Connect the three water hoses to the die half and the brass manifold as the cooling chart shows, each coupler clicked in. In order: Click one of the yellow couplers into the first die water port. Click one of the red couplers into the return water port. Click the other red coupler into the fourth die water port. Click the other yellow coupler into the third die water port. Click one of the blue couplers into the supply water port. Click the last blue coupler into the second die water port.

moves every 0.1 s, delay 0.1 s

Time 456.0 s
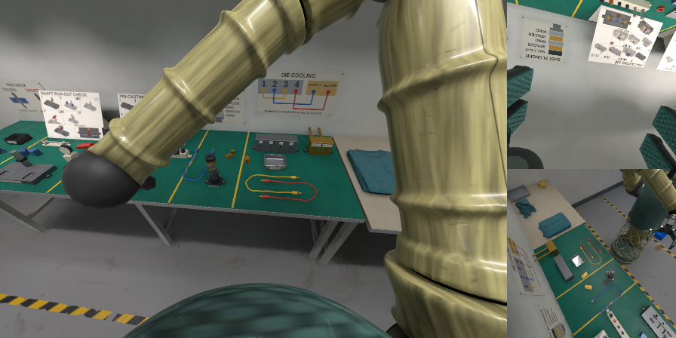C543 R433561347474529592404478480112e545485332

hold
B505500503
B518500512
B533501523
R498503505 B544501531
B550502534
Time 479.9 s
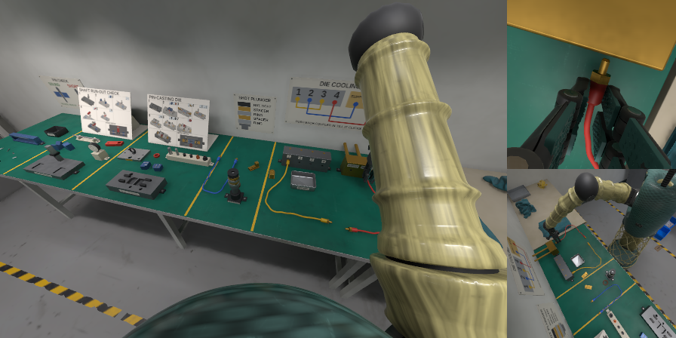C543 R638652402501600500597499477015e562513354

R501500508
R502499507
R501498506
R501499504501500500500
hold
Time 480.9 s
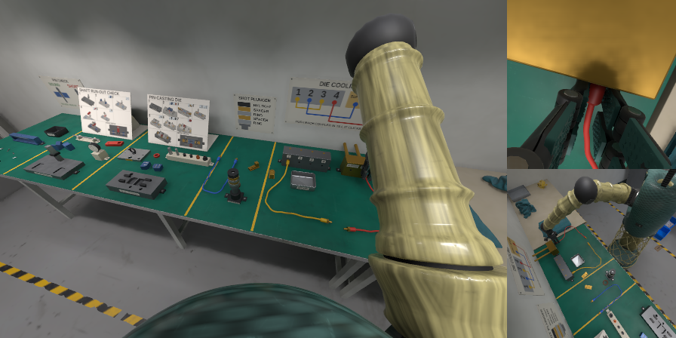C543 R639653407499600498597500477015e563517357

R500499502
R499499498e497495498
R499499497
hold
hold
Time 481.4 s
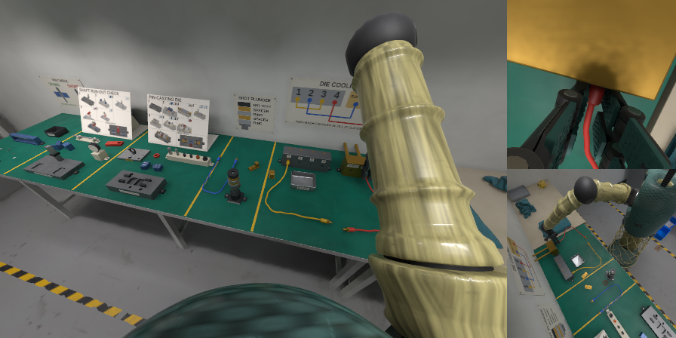C543 R639653406500600500597500476015e562516356

R499498498500500500524
hold
hold
hold
hold
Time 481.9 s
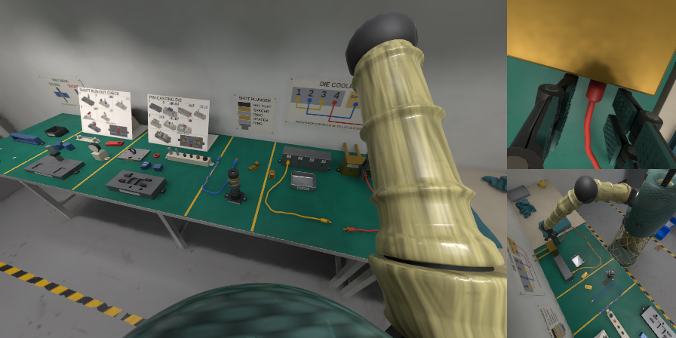C543 R639652406500600500597500476040e562516356

R499500500
hold
hold
hold
R500494499
R499488498501499500500
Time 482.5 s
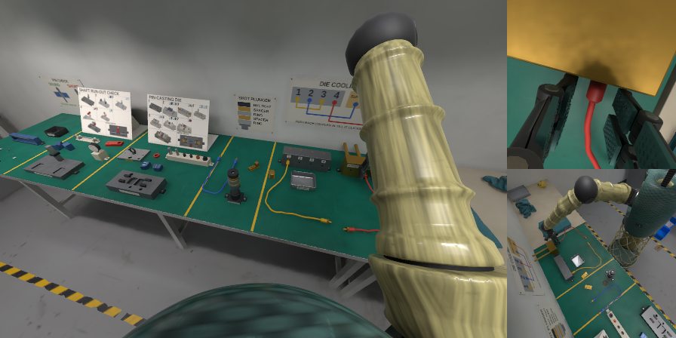C543 R638653406500600500597500476040e562516356

R495480493503497499500
R492475486506494496500
R489477481511489493500e498455471
R488482477514484491500e508451464
R487487474513481490500
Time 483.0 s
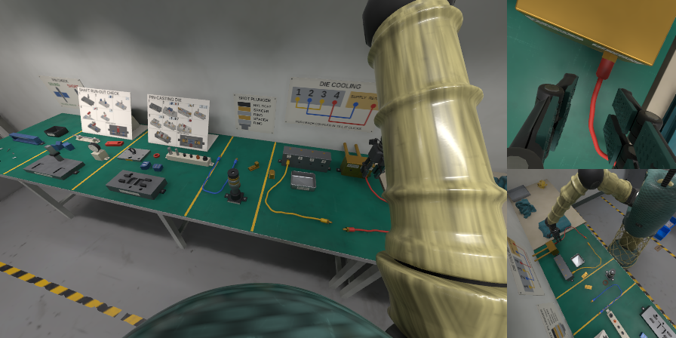C543 R635642400507599513599495489040e561502347

R486491472510480489500
R484493470508479488500
R482495465505475488500
R479496462501471487500
R478498462497470488500
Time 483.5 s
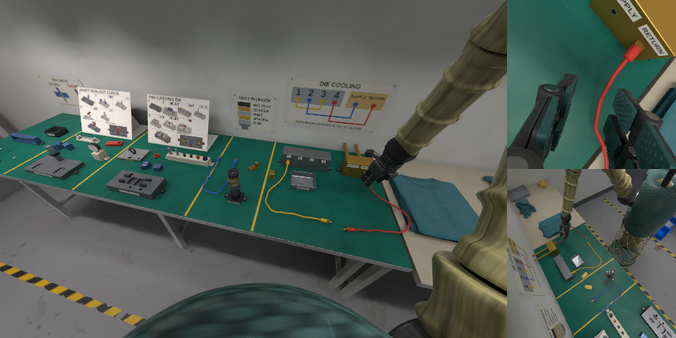C543 R626638383517592534592473528040e590478318

R476500463494470489500
R476501462493470490500
R478502460492470491500e497491488
R480504460489470493500e488491494
R478505461487471495500
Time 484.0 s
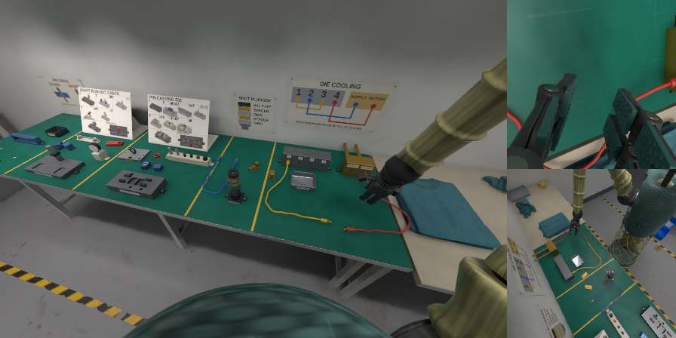C543 R615638362516593534555463575040e599472304

R478505463484473500500
R480506465482475503500
R483508468484478504500
R485510473488482504500
R490511482493487503500
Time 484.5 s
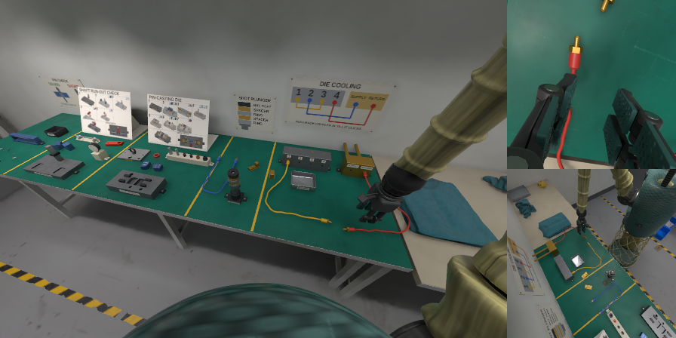C543 R604643341502599511510489599040e589469306

R495510491497492502500
R498506497499496501500
R499502500
hold
hold
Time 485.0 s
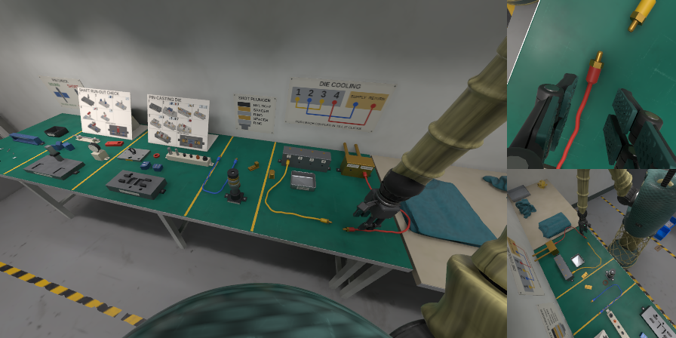C543 R602645339500600509502491600040e591471308

R500505500500500500488
R500513500
R499524501
R499531502
R500530502
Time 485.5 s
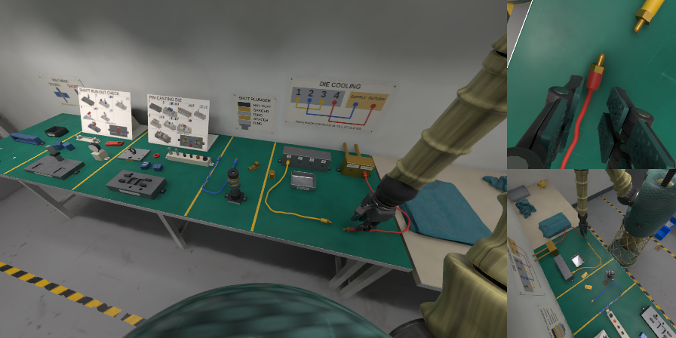C543 R602653339500600509502491600028e595475313

R500523502
R499515500
R499509500
R499504500
hold
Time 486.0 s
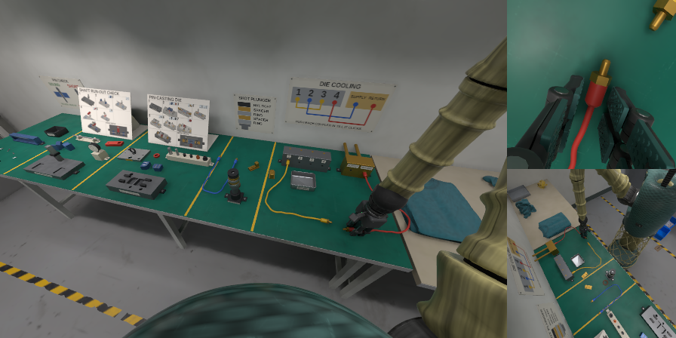C543 R602663340500600509502491600028e602486321

hold
R500500500500500500472
hold
hold
hold
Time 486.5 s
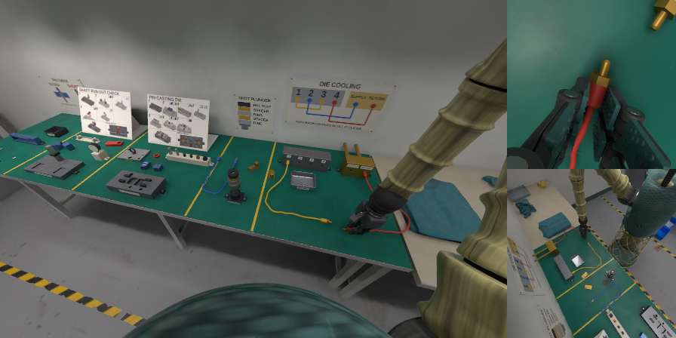C543 R602663340500600509502491600015e602486322

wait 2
R499493501
R499487504501501499500
R497480512503509498500
R495477522506518498500
R492478533509525499500
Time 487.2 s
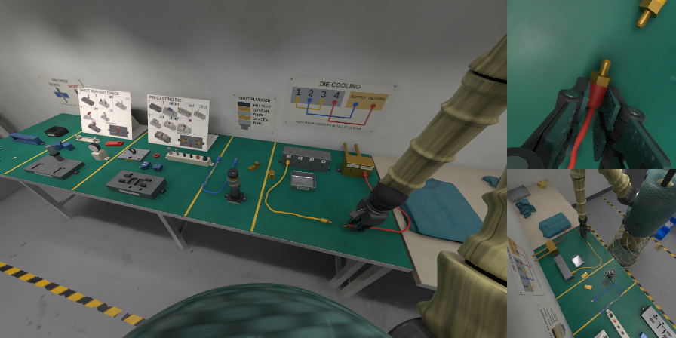C543 R601658343502599511507489599015e598482319

R491483540511529500500
R490488543510532503500e491497501
R490491543509533506500e496501503
R490494542507532508500
R490496542506532509500
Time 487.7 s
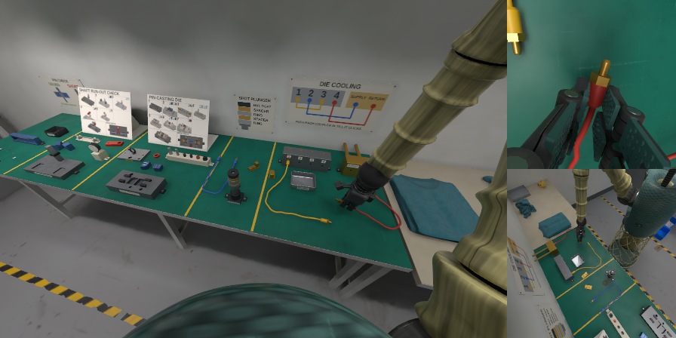C543 R597650363508597524558476578015e588478319

R489497543505533509500
R489498541503532510500
R491499538501529509500
R493500535499526508500e437516525
R493501534496524508500e434523526
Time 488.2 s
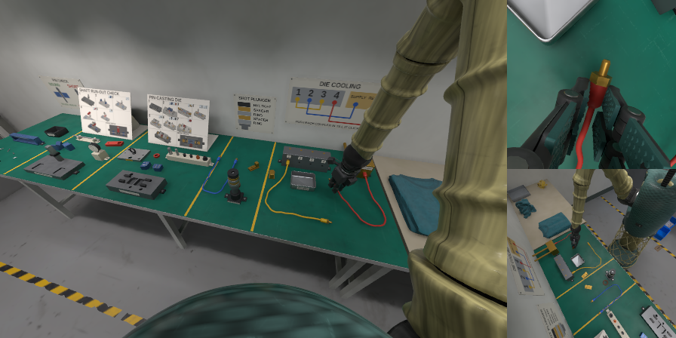C543 R591649387506597524596488525015e560484332

R495502534492524507500e432532528
R495503534490524506500e435541529
R496506533489522505500e445547529
R498508530489519504500e461548527
R500509522492511502500
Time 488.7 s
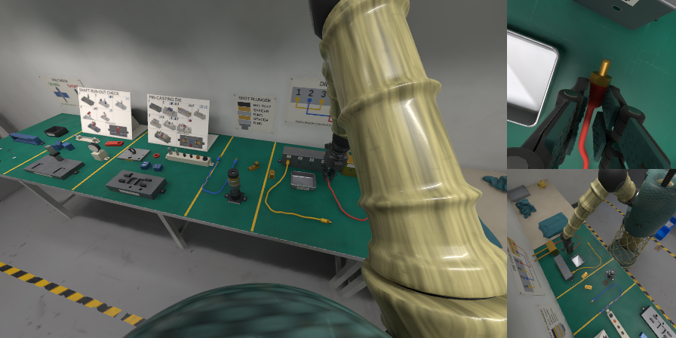C543 R588650404502600507599499486015e533501344

R502508514497504501500
R501504507
hold
hold
hold
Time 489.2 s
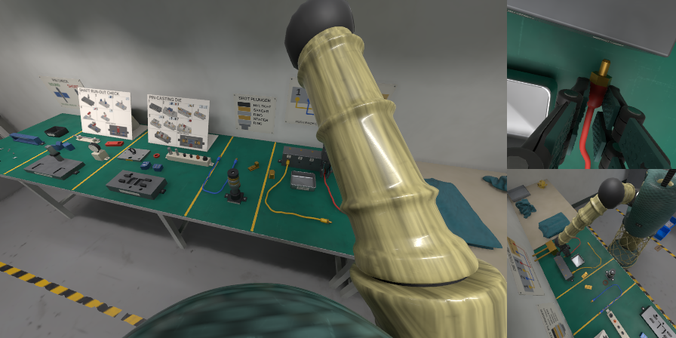C543 R588654411500600500597500477015e529511350

R499499502
R498499504
R497500507500501500500
R497501509
R499500510
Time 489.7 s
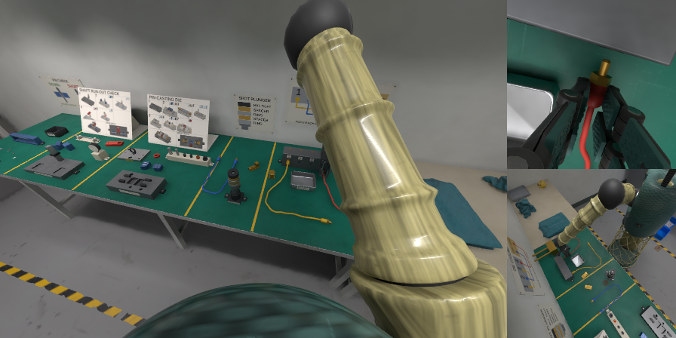C543 R588654413500600500597500476015e528512351

R501499509
R502499507
R502499507
hold
hold
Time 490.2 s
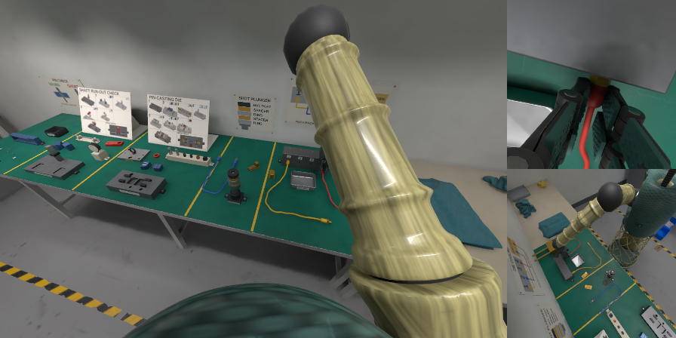C543 R588654417500600499597500476015e529514352

hold
R502499507
R503499511
R503499510
Re497502500
R500499501
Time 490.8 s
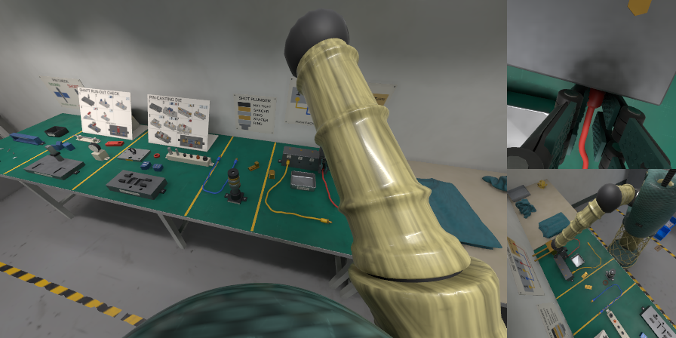C543 R588654418499600499597500476015e530515353

R499499497
hold
hold
R499498497500500500525
hold
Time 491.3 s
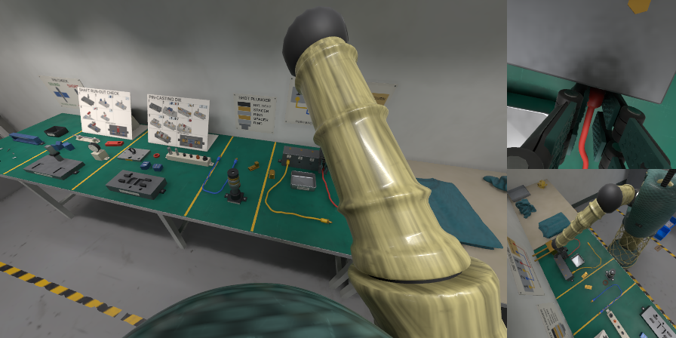C543 R588654418500600500597500476015e529515352

hold
hold
hold
hold
hold
